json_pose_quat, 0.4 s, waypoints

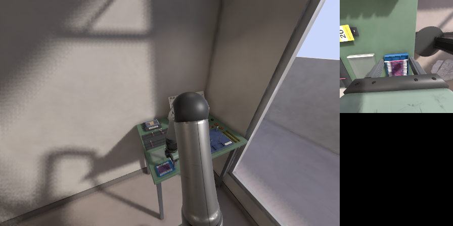R 436 -94 45, 0 0 -100, -100 -2 0, 71. Base. Camera 14 113 718, 77 -35 -53, -41 -91 0
{"arm": {"position": [0.436, -0.094, 0.045], "rotation": [0.001, 0.715, -0.699, 0.001], "gripper": 0.071}, "base": [0.000, 0.000, 0.000]}

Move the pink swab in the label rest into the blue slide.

{"arm": {"position": [0.436, -0.083, 0.030], "rotation": [0.001, 0.716, -0.698, 0.001], "gripper": 0.069}}
